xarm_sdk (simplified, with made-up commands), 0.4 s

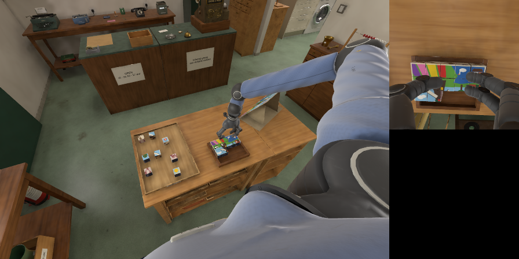R 600 -549 96, 0 0 -100, -12 -99 0, 45, tips 0 -34 159, 15 33 160, -15 33 160. Base. Head -28 50. Camera 123 -47 960, 56 -30 -77, -47 -88 0
arm.set_servo_cartesian([599.7, -549.2, 96.1, -179.7, -0.1, -6.9])
arm.set_gripper_position(248)
arm.move_thumb(0.0, -34.2, 158.6)
arm.move_index(15.2, 32.8, 160.4)
arm.move_middle(-15.2, 32.8, 160.4)
base.move(0.0, 0.0, 0.0)
head.move(-27.9, 50.1)

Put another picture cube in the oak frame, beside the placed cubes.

arm.set_servo_cartesian([664.6, -452.4, 96.0, -179.7, 0.1, -7.5])
arm.move_thumb(0.0, -34.0, 158.5)
arm.move_index(15.2, 32.9, 160.3)
arm.move_middle(-15.2, 32.9, 160.3)
base.move(0.0, -0.1, 0.0)
